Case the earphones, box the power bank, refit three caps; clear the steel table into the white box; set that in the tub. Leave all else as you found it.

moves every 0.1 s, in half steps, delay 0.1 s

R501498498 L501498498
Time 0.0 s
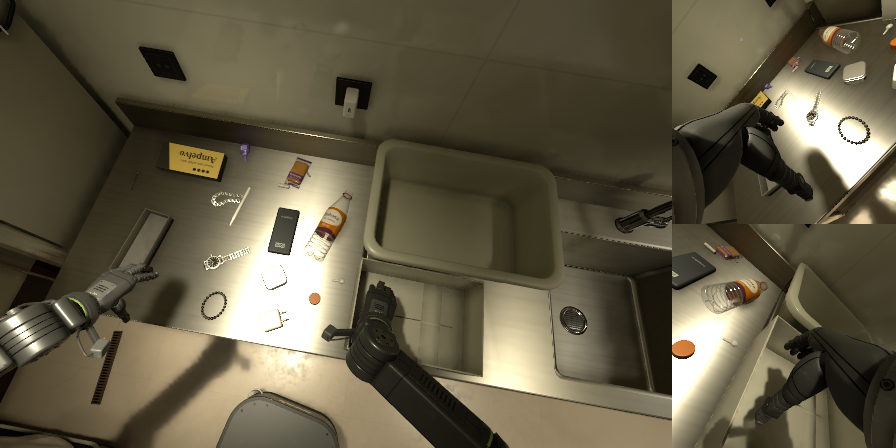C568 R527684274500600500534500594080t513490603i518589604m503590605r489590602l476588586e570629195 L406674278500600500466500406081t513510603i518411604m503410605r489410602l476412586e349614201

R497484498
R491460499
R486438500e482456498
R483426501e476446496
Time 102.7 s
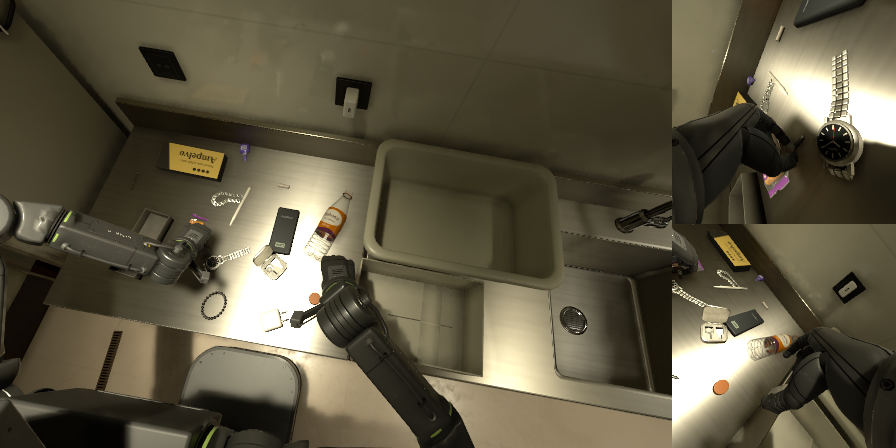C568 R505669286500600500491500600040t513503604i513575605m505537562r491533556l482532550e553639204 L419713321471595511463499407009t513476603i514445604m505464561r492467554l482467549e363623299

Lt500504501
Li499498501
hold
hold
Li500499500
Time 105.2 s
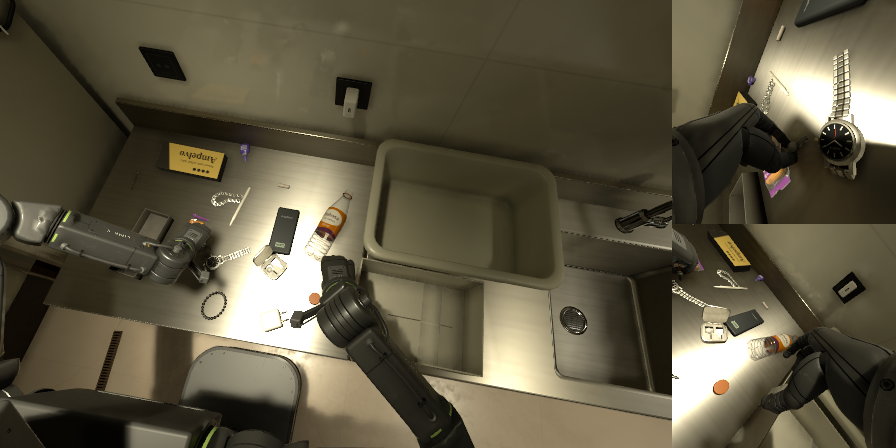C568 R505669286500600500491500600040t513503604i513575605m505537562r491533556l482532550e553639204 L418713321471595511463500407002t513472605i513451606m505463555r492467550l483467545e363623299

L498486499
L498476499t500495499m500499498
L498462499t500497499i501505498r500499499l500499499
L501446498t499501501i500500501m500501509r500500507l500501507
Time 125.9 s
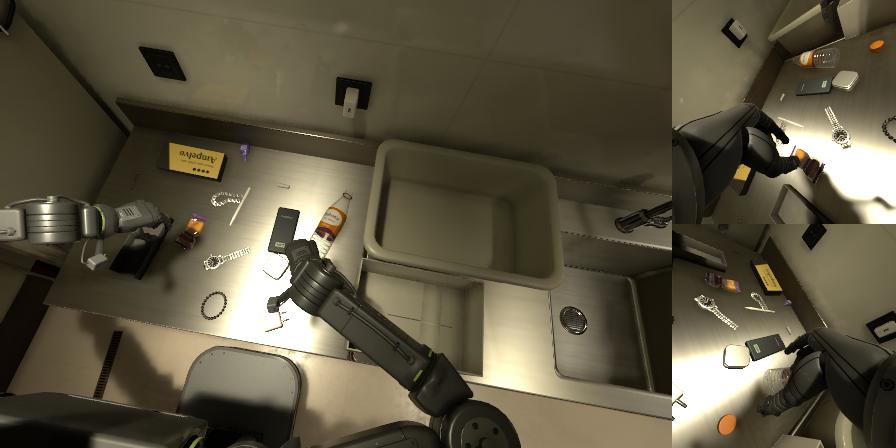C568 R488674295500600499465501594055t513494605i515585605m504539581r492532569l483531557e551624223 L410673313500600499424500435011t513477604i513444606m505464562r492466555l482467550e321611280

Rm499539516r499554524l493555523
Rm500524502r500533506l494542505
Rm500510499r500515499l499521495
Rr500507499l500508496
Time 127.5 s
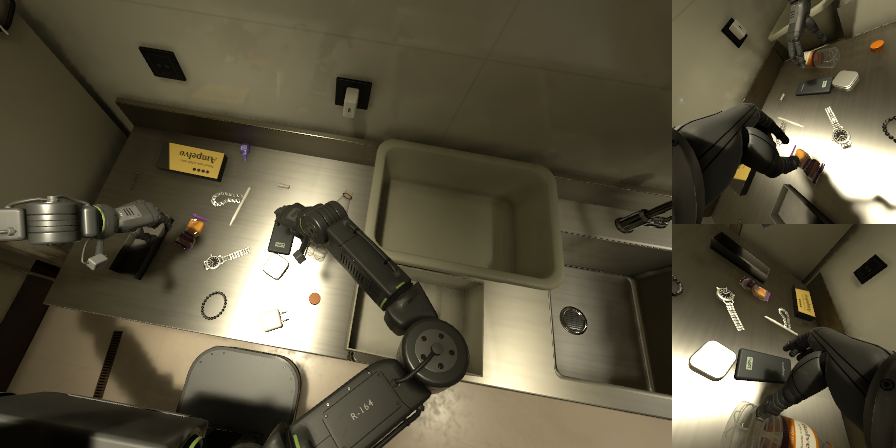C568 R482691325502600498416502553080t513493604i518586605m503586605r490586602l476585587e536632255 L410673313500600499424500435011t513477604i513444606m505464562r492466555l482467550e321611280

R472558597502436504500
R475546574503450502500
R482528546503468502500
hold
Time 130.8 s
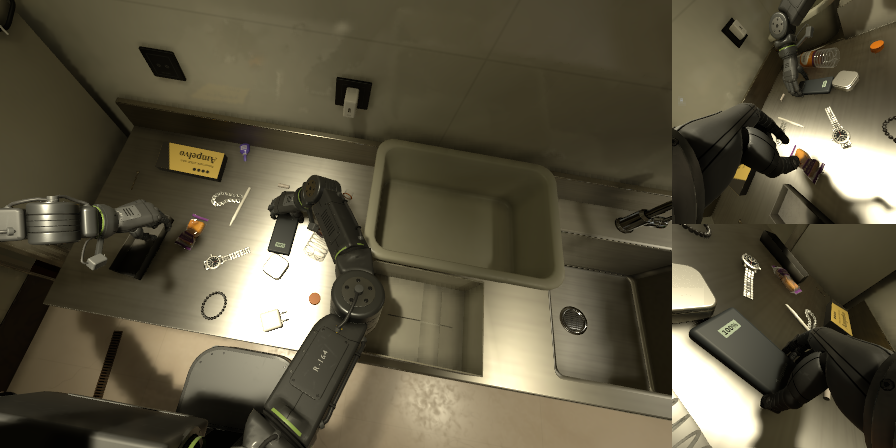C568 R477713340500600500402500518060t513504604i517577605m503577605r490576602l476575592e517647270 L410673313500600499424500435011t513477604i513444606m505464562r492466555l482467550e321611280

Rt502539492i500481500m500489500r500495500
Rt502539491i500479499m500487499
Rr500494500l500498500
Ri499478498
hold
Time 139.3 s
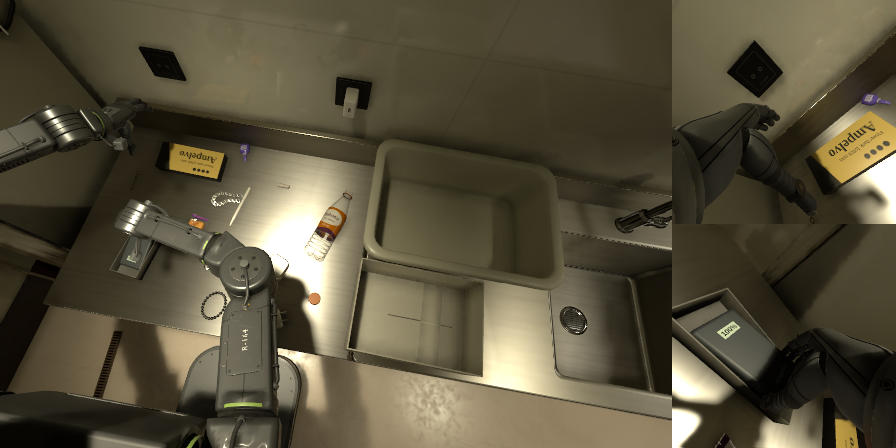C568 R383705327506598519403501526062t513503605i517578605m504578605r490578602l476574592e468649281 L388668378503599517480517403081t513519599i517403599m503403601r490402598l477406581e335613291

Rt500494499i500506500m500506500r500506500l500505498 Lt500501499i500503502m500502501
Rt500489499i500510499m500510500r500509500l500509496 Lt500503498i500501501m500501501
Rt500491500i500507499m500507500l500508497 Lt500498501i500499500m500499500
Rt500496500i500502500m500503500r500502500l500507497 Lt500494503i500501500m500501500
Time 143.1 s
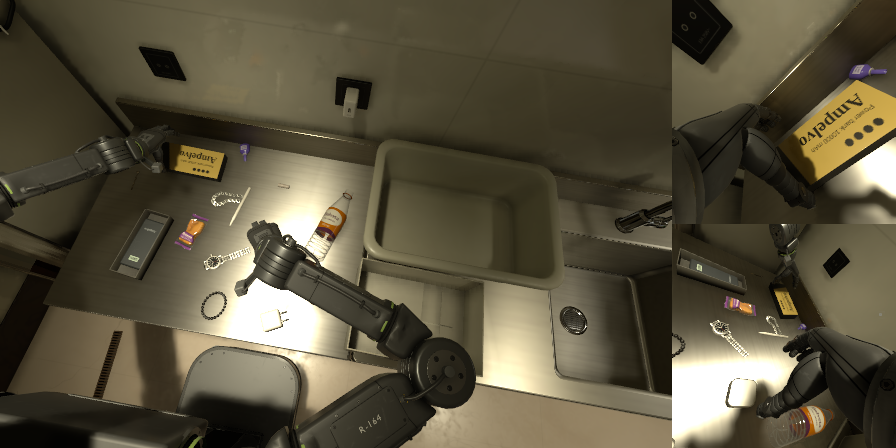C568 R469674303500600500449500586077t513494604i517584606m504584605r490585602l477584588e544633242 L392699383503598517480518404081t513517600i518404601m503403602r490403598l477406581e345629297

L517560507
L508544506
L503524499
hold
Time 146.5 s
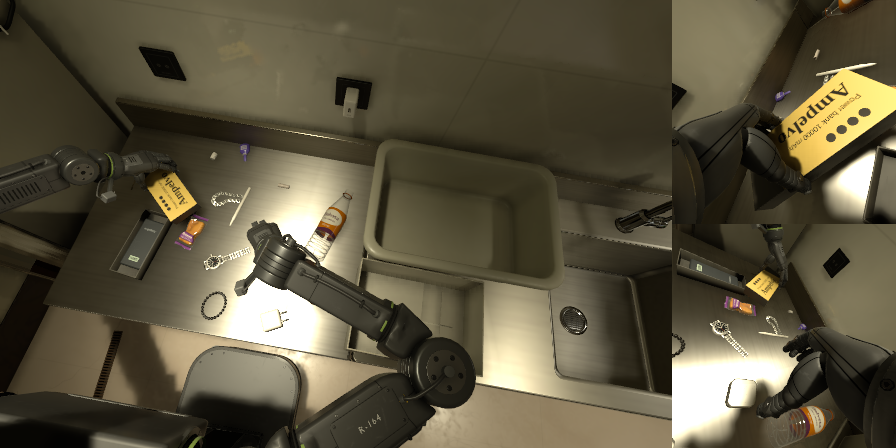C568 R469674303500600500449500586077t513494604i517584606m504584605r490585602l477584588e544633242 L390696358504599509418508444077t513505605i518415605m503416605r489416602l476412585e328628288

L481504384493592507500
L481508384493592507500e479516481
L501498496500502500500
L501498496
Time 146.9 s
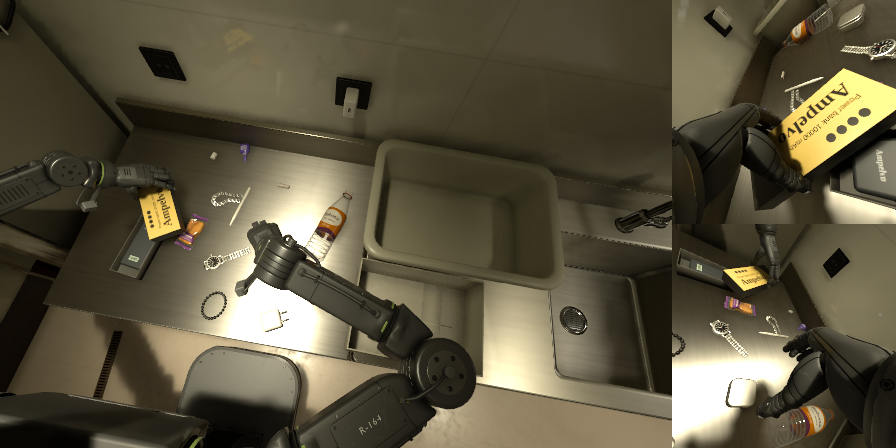C568 R469674303500600500449500586077t513494604i517584606m504584605r490585602l477584588e544633242 L389696350503600506407506464077t513505605i518415605m503416605r489416602l476412585e323632284

hold
L499498497500500500500
hold
hold
L497498498 B500498500
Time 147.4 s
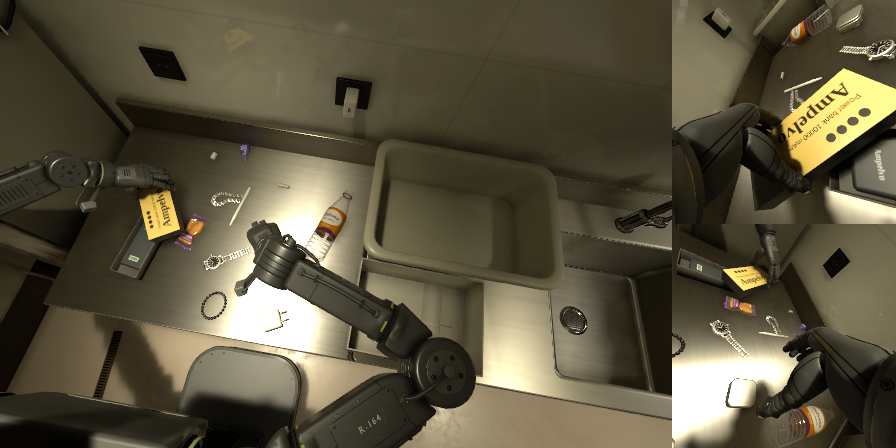C568 R469674303500600500449500586077t513494604i517584606m504584605r490585602l477584588e544633242 L389696350503600507407506465077t513505605i518415605m503416605r489416602l476412585e323632284

L491498499 B500496500
L486498500 B500493500
L480498501 B500491500
L474498502 B500488500
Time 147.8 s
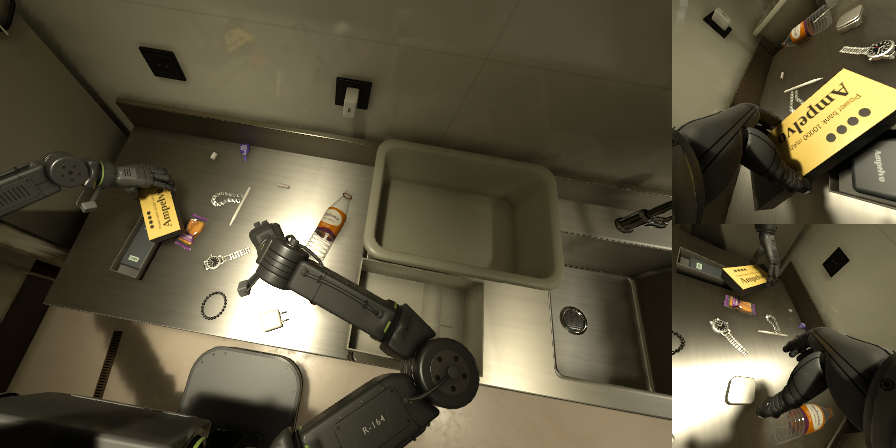C568 R471674303500600500449501586077t513494604i517584606m504584605r490585602l477584588e546633242 L389696350504600507407506465077t513505605i518415605m503416605r489416602l476412585e324632283

L472498503 B500487500
L467498502 B500486500
L465498503 B500485500
L461498505t499485502i499507502m500504501r501505501l500501501 B500485501
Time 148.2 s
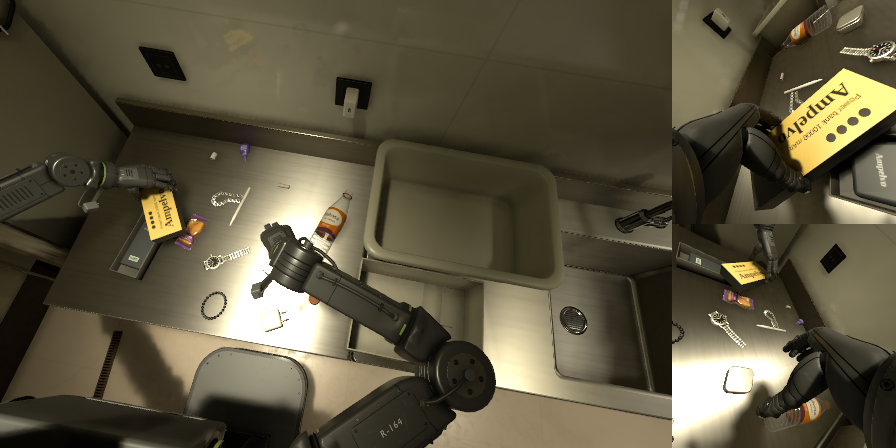C568 R477674302500600500449500586077t513494604i517584606m504584605r490585602l477584588e553633241 L390696350504600507407506465077t513505605i518415605m503416605r489416602l476412585e329633280

L462498506 B500486501
L463498505 B500486500
L466498504 B500487500
L470498502 B500489500
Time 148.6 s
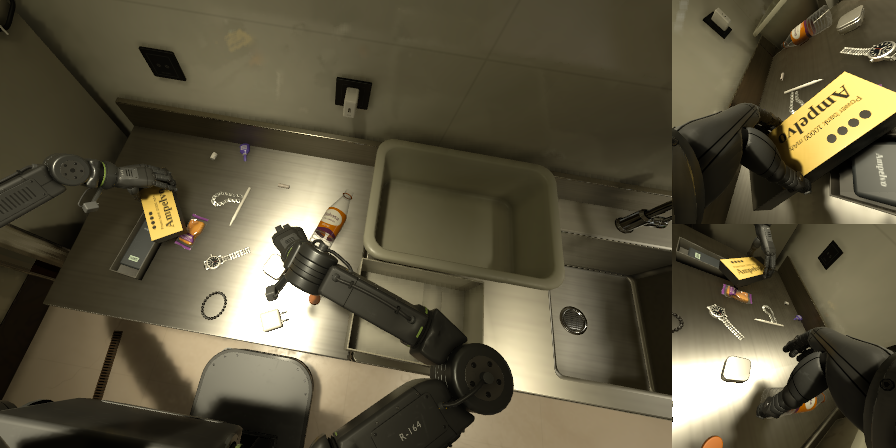C568 R483674301500600500449500586077t513494604i517584606m504584605r490585602l477584588e558633240 L390696350504600507407506464078t513505605i517414605m503416606r490417602l476413586e332633278

L474498502 B500491500
L480498501 B500494500
L486498500 B500496500
hold
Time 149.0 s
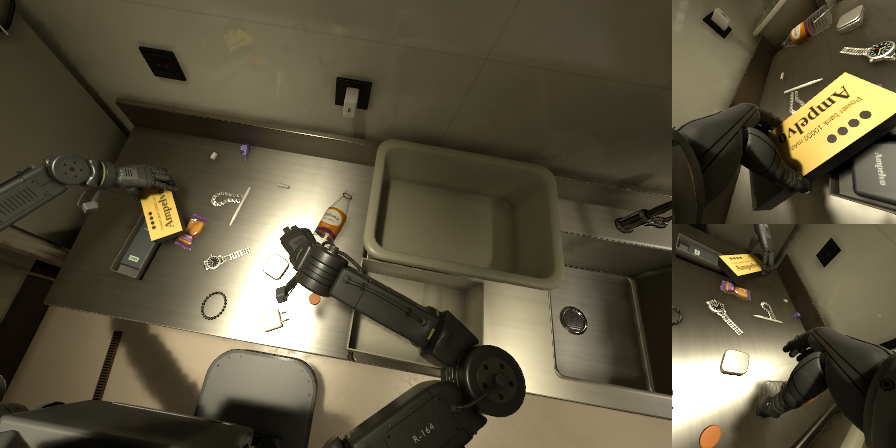C568 R486674300500600500449500586077t513494604i517584606m504584605r490585602l477584588e562633240 L390696350503600507407506464078t513505604i517414605m503416606r490417602l476413586e335634276

hold
hold
hold
L501498498
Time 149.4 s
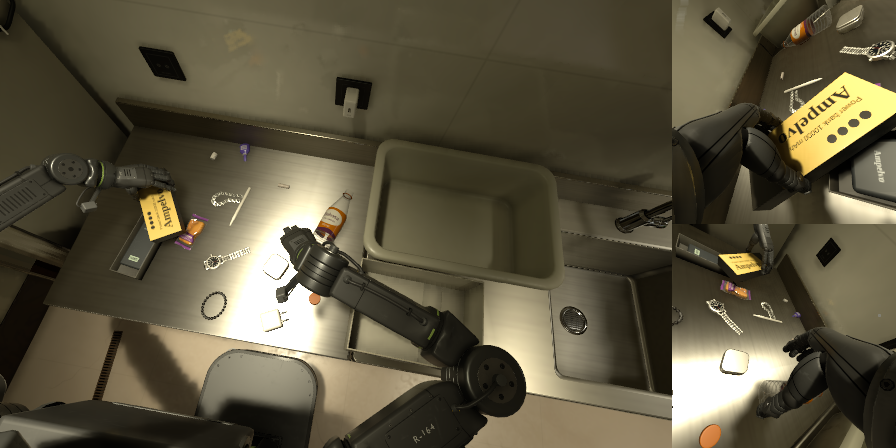C568 R486674300500600500449500586077t513494604i517584606m504584605r490585602l477584588e562633240 L389696350503600507407506464078t513505604i517414605m503416606r490417602l476413586e335634276

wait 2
L499476497
L501456496500502500500
L498452484499512502500
L495466468496524502500
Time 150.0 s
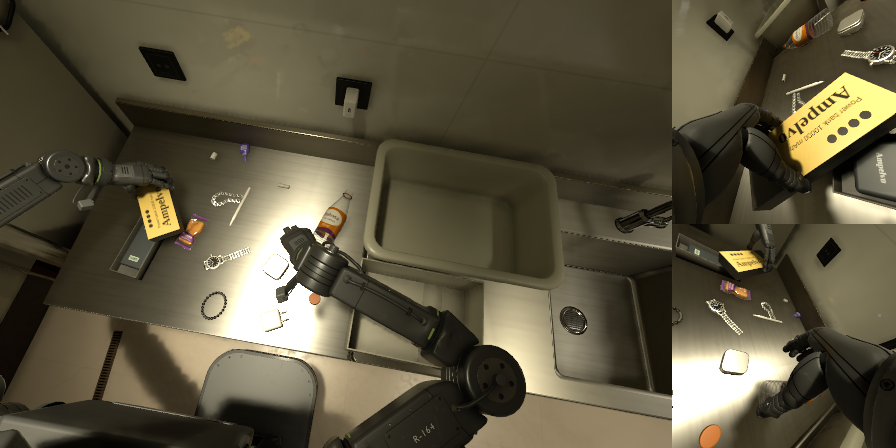C568 R486674300500600500449500586077t513494604i517584606m504584605r490585602l477584588e562633240 L389692350504600507406506465078t513505604i517414605m503416606r490417602l476413586e335633275

L489492445495544504500
L488514425492560504500
L485532411491572506500
L484542405489576505500e499512497
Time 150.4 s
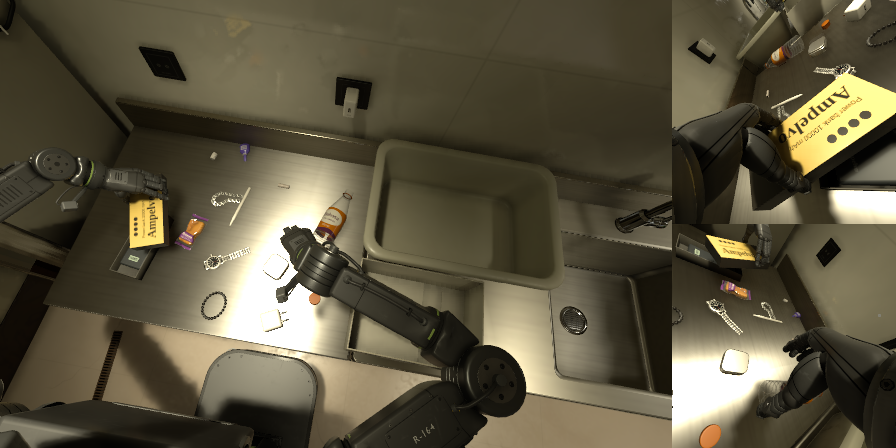C568 R486674300500600500449500586077t513494604i517584606m504584605r490585602l477584588e562633240 L388691341502600503401503488078t513505604i517414605m503416606r490417602l476413586e333632274

L485540414491570503500
L488536427491558503500
L493524452493540503500
hold
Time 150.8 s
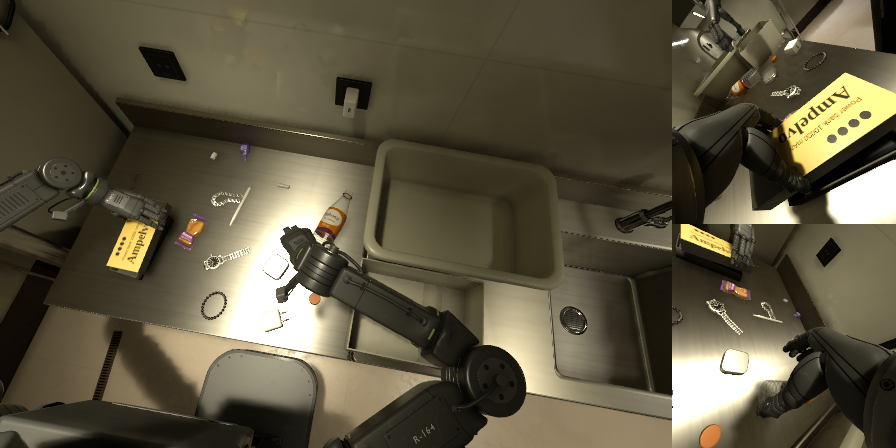C568 R486674300500600500449500586077t513494604i517584606m504584605r490585602l477584588e562633240 L385698327500600498404501527078t513505604i517414605m503416606r490417602l476413586e333634273

hold
hold
L499500497500500500500
hold
hold
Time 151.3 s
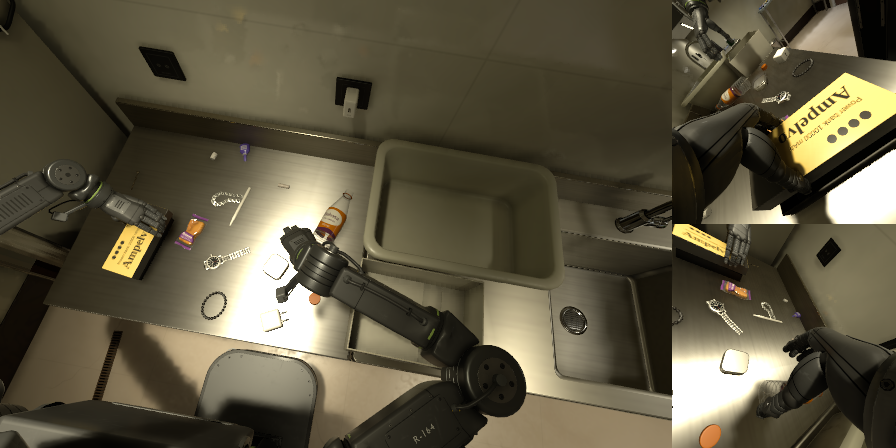C568 R486674300500600500449500586077t513494604i517584606m504584605r490585602l477584588e562633240 L385699326500600497405501531078t513505604i517414605m503416606r490417602l476413586e333635273

L494502498497500501500
L488506499496498499500
L484510502494498498500
L483510503494498498500t499486502
hold
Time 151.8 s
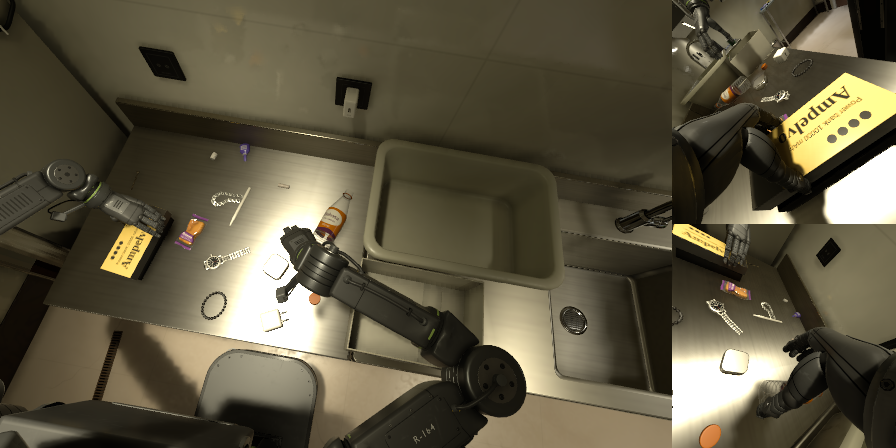C568 R486674300500600500449500586077t513494604i517584606m504584605r490585602l477584588e562633240 L383700326500600494405502530078t513505604i517414605m503416606r490417602l476413586e334636274

hold
L498500499499500502500
hold
hold
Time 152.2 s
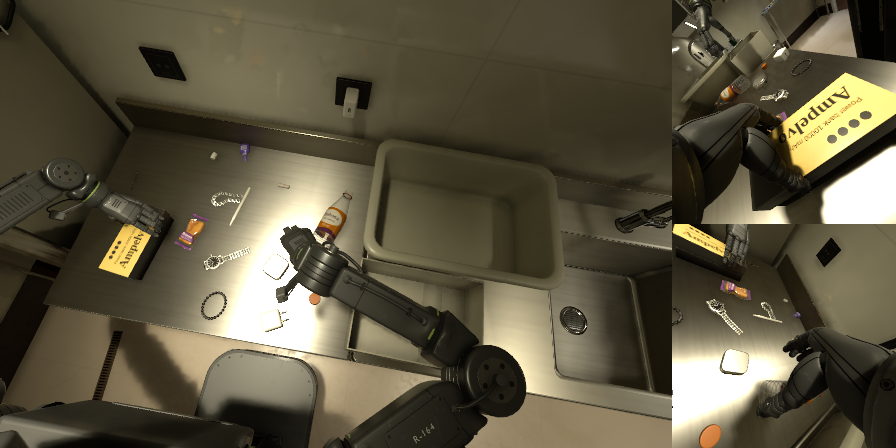C568 R486674300500600500449500586077t513494604i517584606m504584605r490585602l477584588e562633240 L382701327500600493405502530078t513506604i517414605m503416606r490417602l476413586e334636274

hold
L501500498
L501504498
L501508498
L501510498i500507501r500505501
L501512498
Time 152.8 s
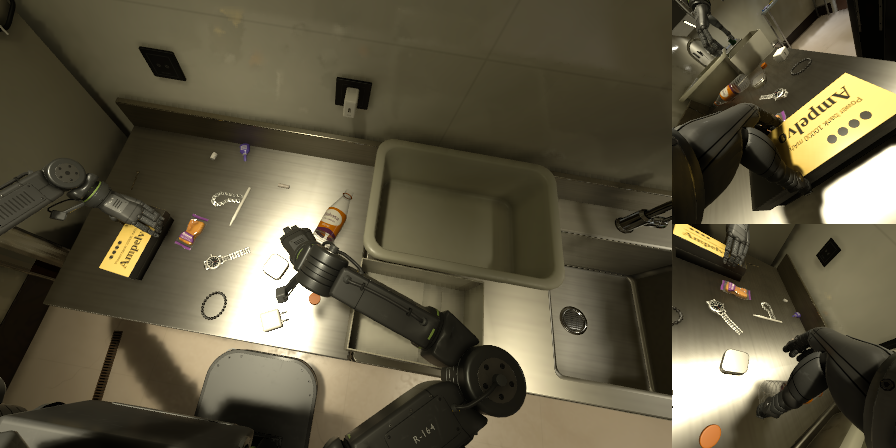C568 R486674300500600500449500586077t513494604i517584606m504584605r490585602l477584588e562633240 L382702327500600493405502530078t513506604i517414605m503416606r490417602l476413586e334637274

L501512498
L499512497
L499512497
L499512497
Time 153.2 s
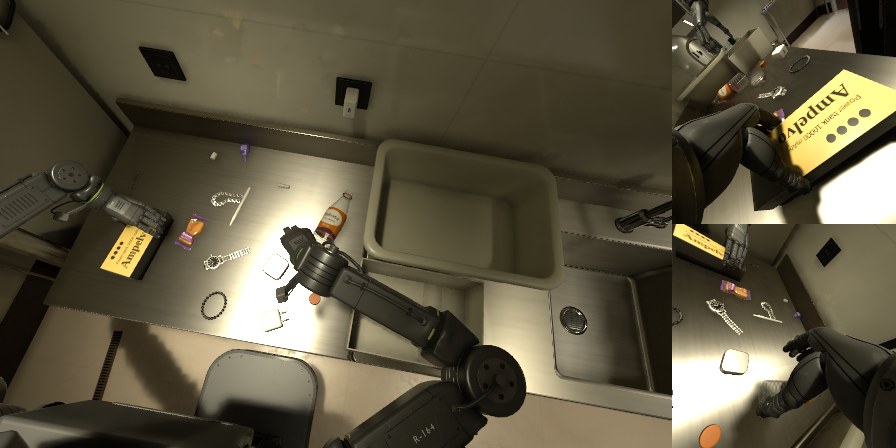C568 R486674300500600500449500586077t513494604i517584606m504584605r490585602l477584588e562633240 L382704327500600493405502530077t513506604i517416605m503416606r489417603l476413586e335637275

L501512498
L501512498
L501512498
L501512498
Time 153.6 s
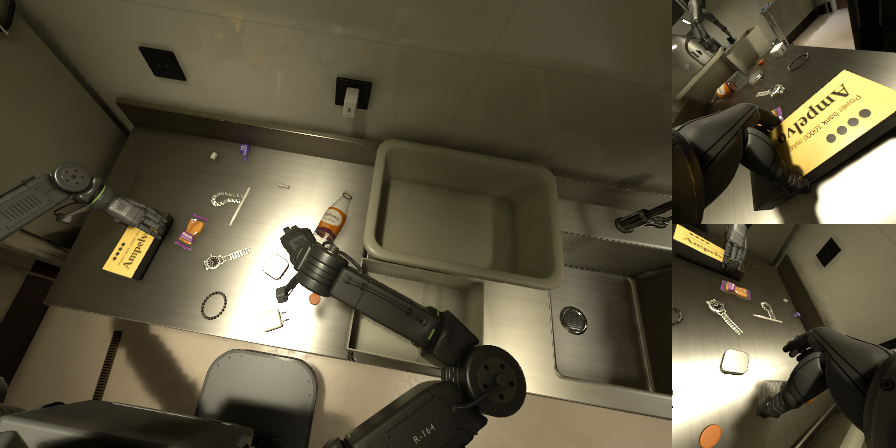C568 R486674300500600500449500586077t513494604i517584606m504584605r490585602l477584588e562633240 L382706327500600493405502530077t513506604i517416605m503416606r489417603l476413586e335638275

L501512498
L499512497
L499512497
L499510497
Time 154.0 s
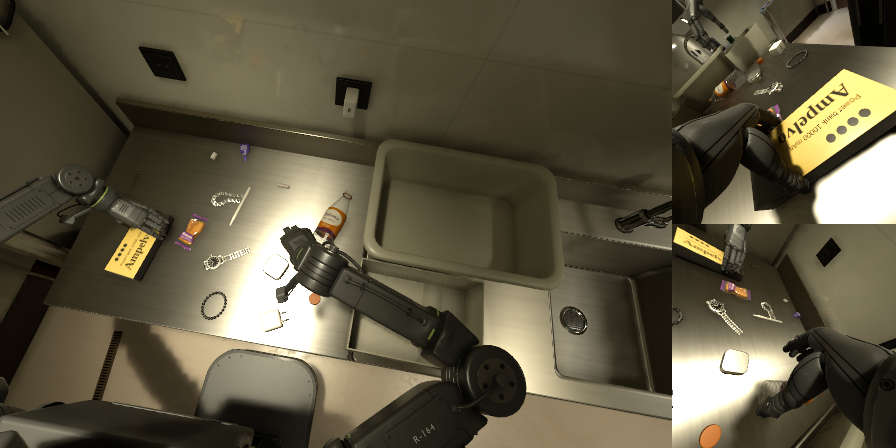C568 R486674300500600500449500586077t513494604i517584606m504584605r490585602l477584588e562633240 L382708327500600493405502530077t513506604i517416605m503416606r489417603l476413586e336639275

hold
hold
hold
R507478512500494500500 Lt500493501i500503501m500502500r500502500
R513452528500490500500 Lt500499500i500501500m500501500r500501500
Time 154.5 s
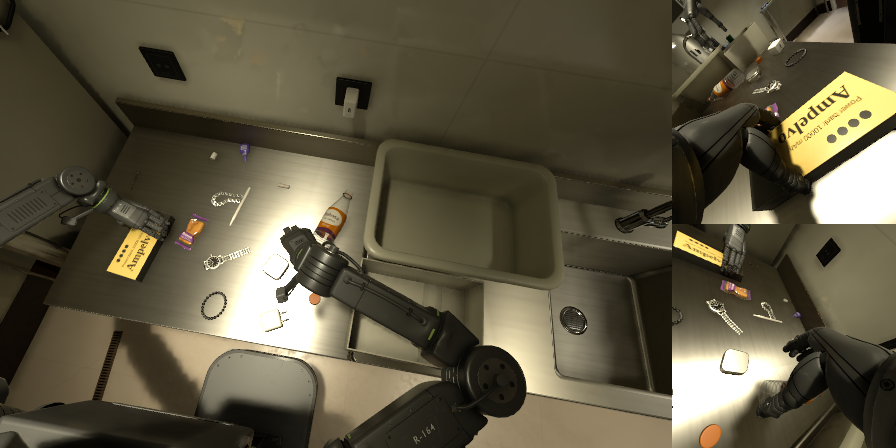C568 R486674300500600500449500586077t513494604i517584606m504584605r490585602l477584588e562632240 L382710327500600493405502530078t513506604i517416605m503416606r489417603l476413586e336640275

R520420549500482500500 Lt500501500i500499500m500499500r500499500l500499499
R524402562502478501500 L501494498t500501500i500499500m500498500r500498500l500498499
R523404559502476501500 L501470498t500501500i500498500m500497500r500497500l500497498
R520418549502480501500 L503440499501498498500t500501500i500498500m500497500r500497500l500497498e489470495
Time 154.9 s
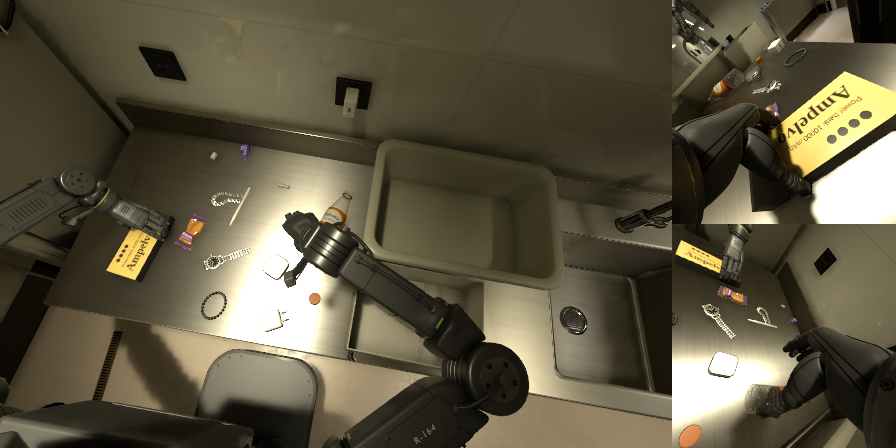C568 R490662308500600499441501581077t513494604i517584606m504584605r490585602l477584588e560628243 L382709327500600493405502530081t513509604i517413605m503414606r489415602l476411585e336639275

R514446529 L514404504511494498500t500505498i500495498m500494498r500494499l500496497
L529380510524488497500t500504498i500496498m500496498
L551374522534486496500m500497498r500496499l500497498
R501496498 L567380530538484494500l500499500
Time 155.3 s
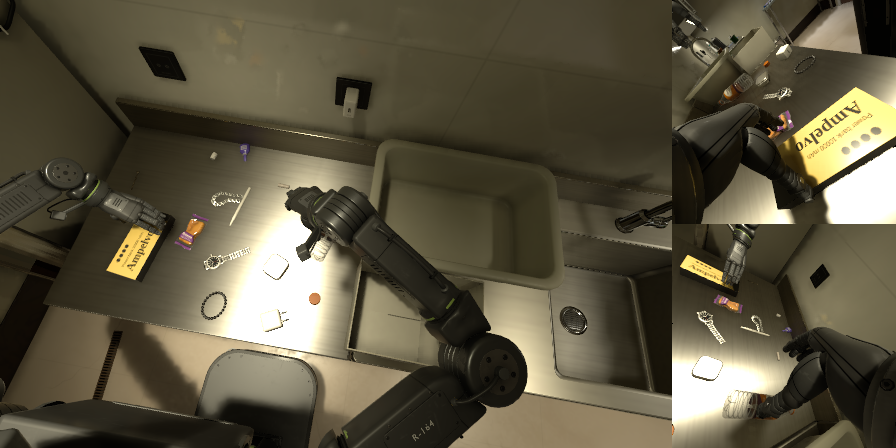C568 R492653314500600500435500576077t513494604i517584606m504584605r490585602l477584588e559626245 L385695328501600501403501526081t513513602i517411604m503409604r489409602l476408583e331632272

L567404533533486493500l500501501
L559430527525488495500l500502501
L538458518515494496500
hold
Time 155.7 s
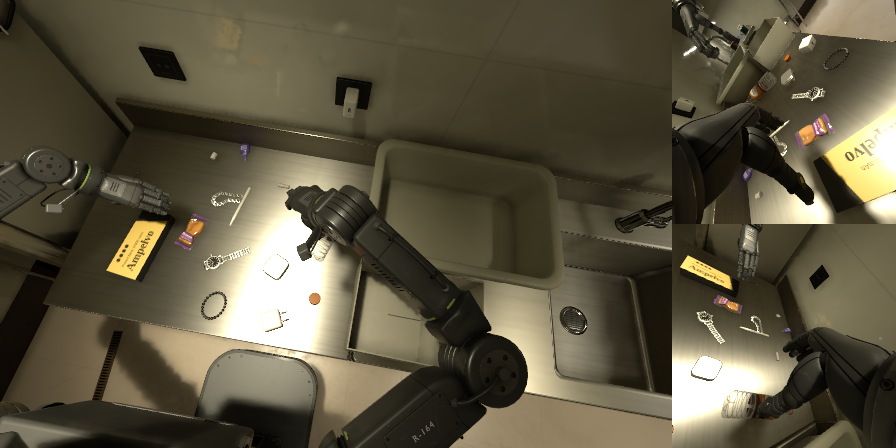C568 R492653314500600500435500576077t513494604i517584606m504584605r490585602l477584588e559626245 L394681334502599517402499519081t513513602i517411604m503409604r489408601l476409584e331629271

hold
hold
hold
hold
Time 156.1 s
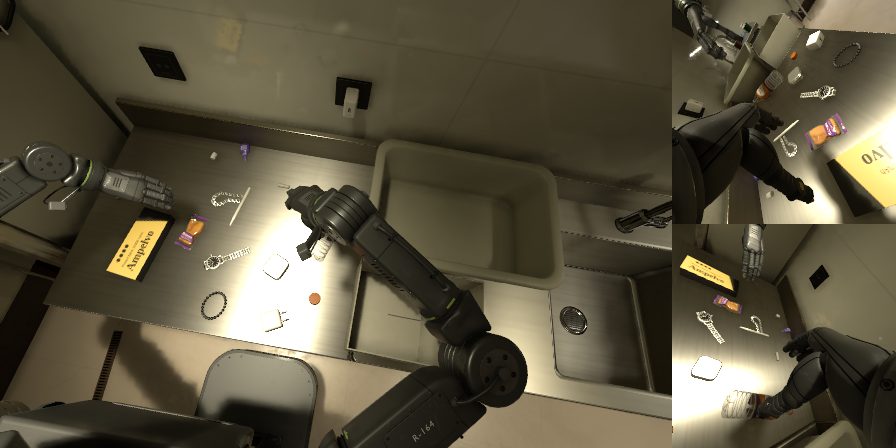C568 R492653314500600500436500576077t513494604i517584606m504584605r490585602l477584588e559626245 L396678335503598520402500518081t513513602i517411604m503408604r489408601l476410584e331629272

hold
hold
R501500498
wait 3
Li501498499m501500500r500507501l500501501
Lt500499501i502499500m501501501r500533498l501515506
Lt500498501m502501501r502555476l504544500
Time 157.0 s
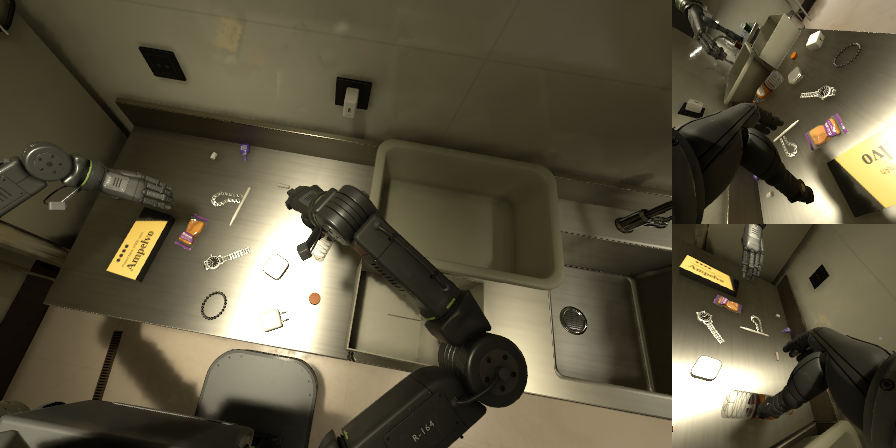C568 R492653314500600500436500576077t513494604i517584606m504584605r490585602l477584588e559626245 L396678335503598520402500518081t513513602i518412604m503408604r489412602l476410584e331629272

Lm502502501r503548460l506555477
Lt500498501i501500500r502525458l504539463
Lr501505476l503515467
Ll500501484
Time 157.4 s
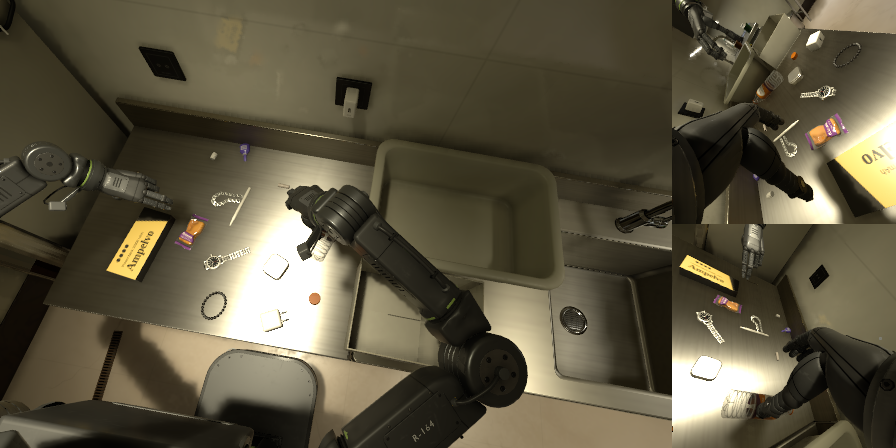C568 R492653314500600500436500576077t513494604i517584606m504584605r490585602l477584588e559626245 L396678335504598520402500518081t513511603i519411604m505410605r492467561l482467560e331629272

Lr500499497
R502492504500498500500 L509496508504498501500t500495501i500507501m500506500r500500498l500500498
R507478514500494500500 L522492524510496499500t500489501i500513501m500512500r500500499e515494517
R511456531500490500500 L542488549518492498500t500489501i500513500m500513500e528494530
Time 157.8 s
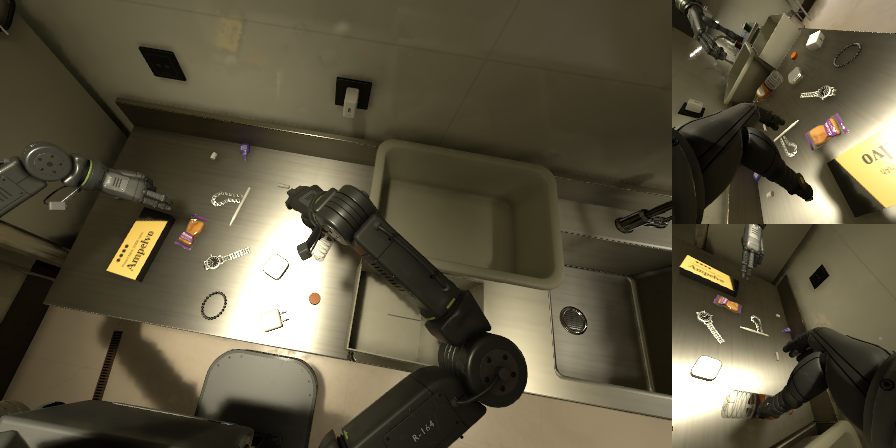C568 R492653314500600500435500576077t513494604i517584606m504584605r490585602l477584588e559625246 L397678336503598521402500518081t513508604i520416605m505414605r492466556l482467551e332629273

R516436549500484500500 L560484576527488496500t500487500i500511499m500513500e544494546
R521420559500482500500e467462543 L576480596534484496500t500489500i500504500m500510500e557494552
R522414565500480500500e461444544 L585476607538484494500t500495500i500505500m500505500
R521420559500482500500e460436538 L589474612540482493500t500498500i500502500m500501500
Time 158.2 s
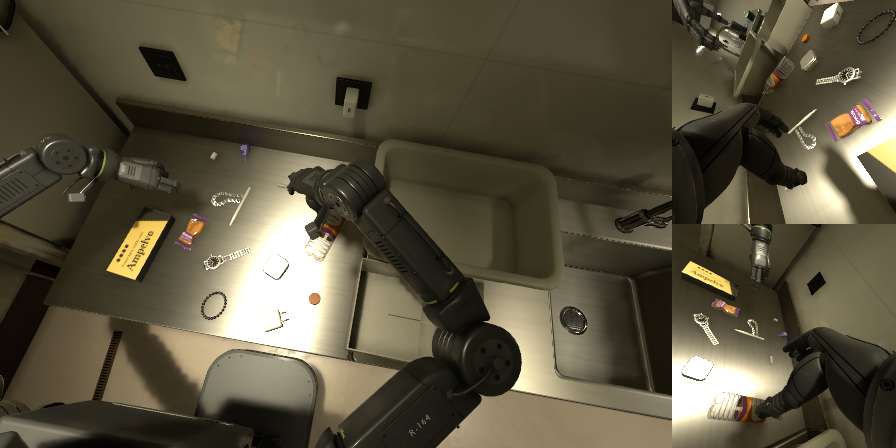C568 R494643322500600499429501570077t513494604i517584606m504584605r490585602l477584588e554620252 L406676349503594534401499511052t513493604i520428605m505429605r492466556l482467550e340628280

R517432547503484499500e466442530 L591474613543482493500t500494500i500505500m500502500r500500499l501500499
R511452531e474458521 L591474613543482493500t500498500i500501500r500500499l501500500
R506472516503494499500e484476513 L593474612542482494500t500497500i500502500
L592474611542484494500t500501500i500499500r500500501
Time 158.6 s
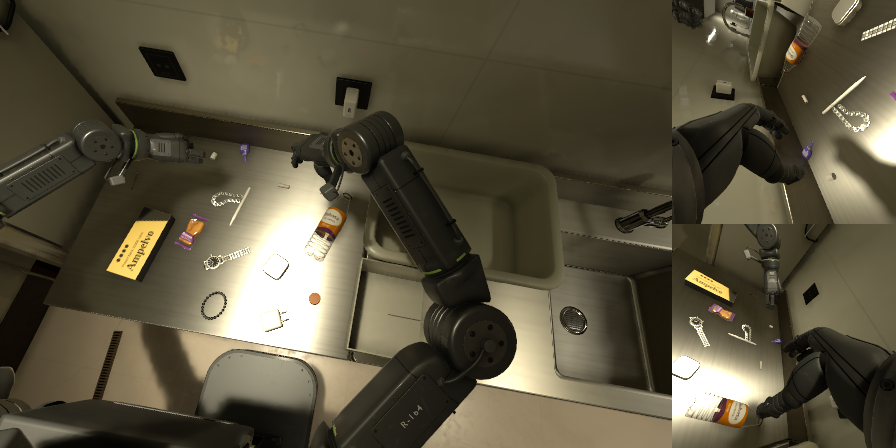C568 R497633330500600500423500564077t513494604i517584606m504584605r490585602l477584588e550612255 L420672368502584554400501501046t513489605i520432605m505431605r492466555l482467550e353627289

L590474610542484494500
R501498498 L581478599538484494500
L565482579532486495500
L546486554
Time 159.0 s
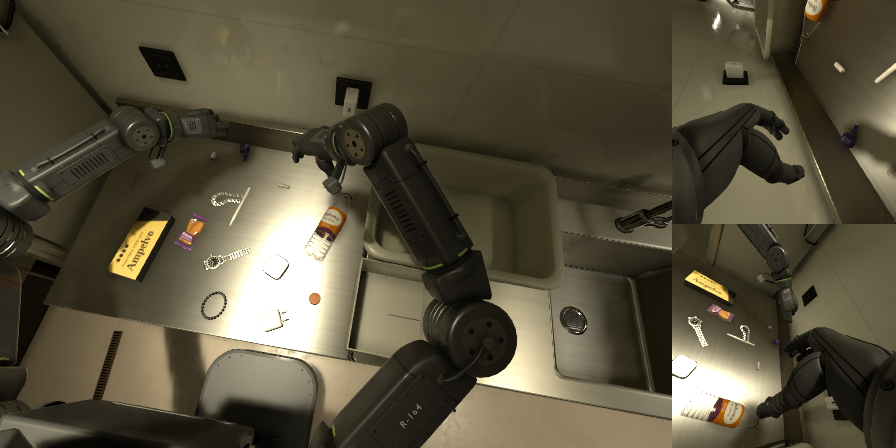C568 R497632331500600500423500564077t513494604i517584606m504584605r490585602l477584588e550612255 L434668386499571570400505493046t513490605i520431605m505431605r492466556l482467550e369629296

L524490528514494497500
hold
hold
L499498497502500501500
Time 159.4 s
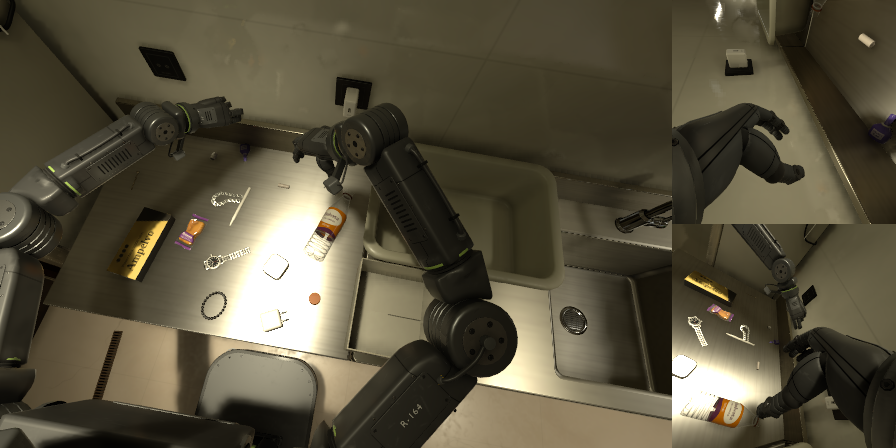C568 R498632331500600500423500564077t513494604i517584606m504584605r490585602l477584588e550612255 L438667392497566575401507490046t513490605i520431605m505431605r492466556l482467550e374630297

L499500497
hold
hold
hold
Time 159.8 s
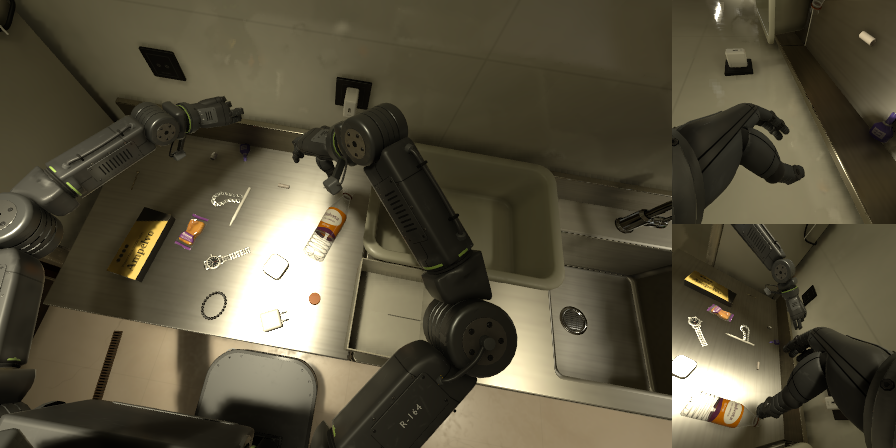C568 R497632331500600500423500564077t513494604i517584606m504584605r490585602l477584588e550612255 L438667392497566575401506491046t513490605i520431605m505431605r492466556l482467550e374630297

hold
hold
R497498498
L498498496
hold
hold
L499498494
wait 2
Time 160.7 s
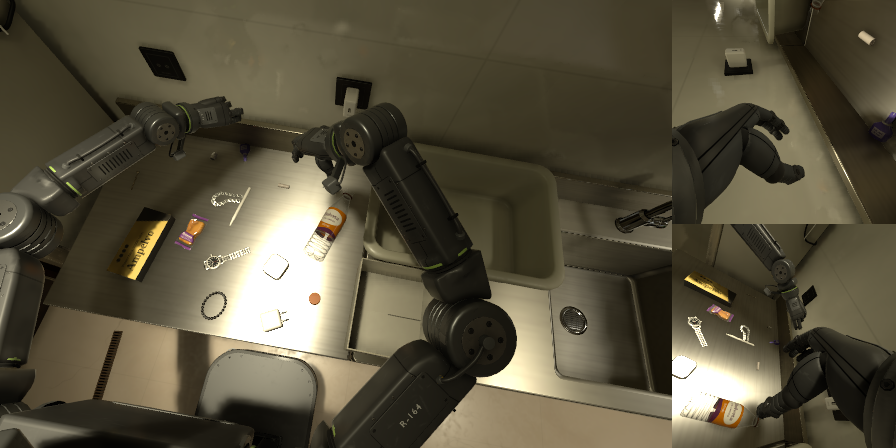C568 R497632331500600500423500564077t513494604i517584606m504584605r490585602l477584588e550612256 L438667392497566575401506491046t513490605i520431605m505431605r492466556l482467550e374630297

hold
R499506497e496506502 L499504497e504506501
R499518497e496520502 L499516497e506518502
R499534497e498536503 L499532497e504536501
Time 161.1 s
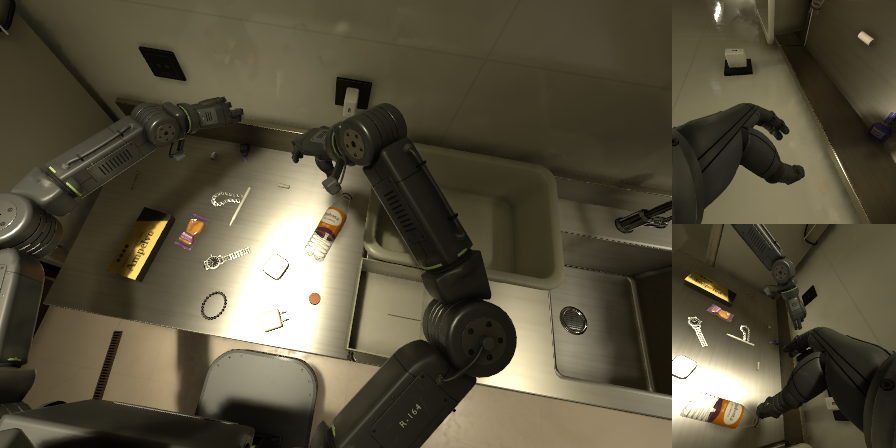C568 R497633331500600500423500564077t513494604i517584606m504584605r490585602l477584588e550612255 L438668392497566575401506491046t513490605i520431605m505431605r492466556l482467550e374630297

R499548497e498548503 L499548497e504550501
R499562497e501560503 L501564496e504562501
R499566497e501564503 L499566494e504566501
R499558497e498558503 L499558494e504560501
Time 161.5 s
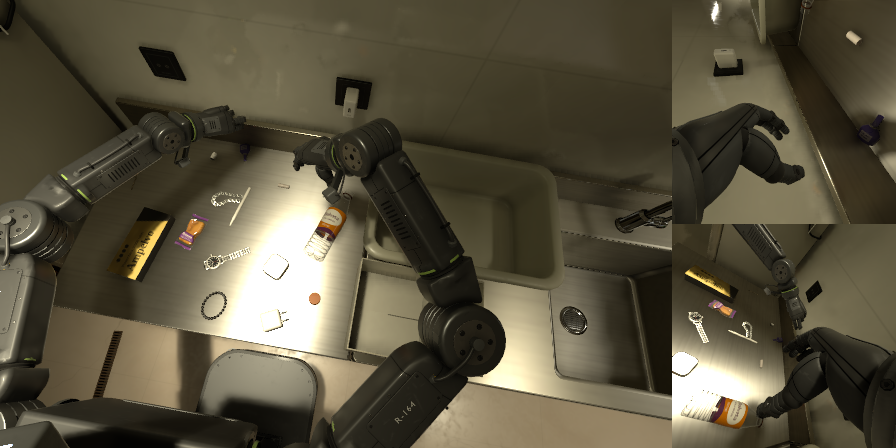C568 R497642331500600500423500564077t513494604i517584606m504584605r490585602l477584588e550621255 L438677392497566575401506491046t513490605i520431605m505431605r492466556l482467550e374639297

R498554496e497556505 L498552496e504558501
R498552496e497554505 L499552497e504558501
R499552497e497556505 L499552497e504558501
R498554499e497556505 L499552497e504560501
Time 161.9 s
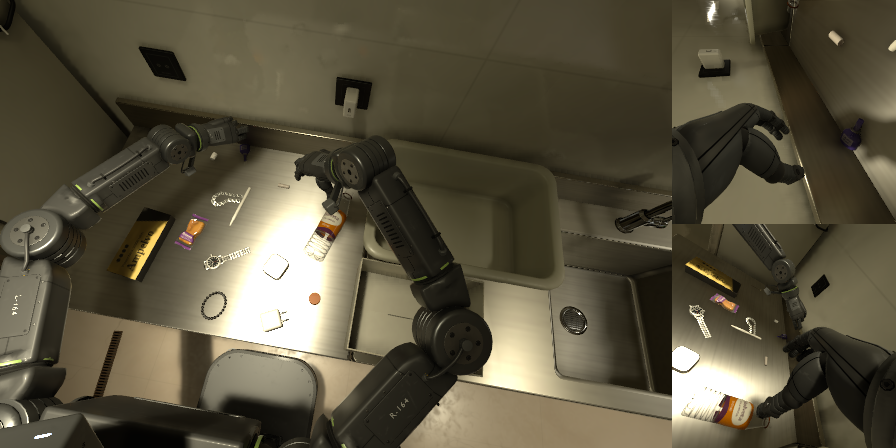C568 R497650331500600500423500564077t513494604i517584606m504584605r490585602l477584588e550628255 L438685392497566575401506491046t513490605i520431605m505431605r492466556l482467550e374646297

R498552499e497554505 L499552497e504558501
R498550499e498552503 L501550496e504556501
R499548497e498550503 L501548496e504552501
R499546497e498550503 L499546494e502552501
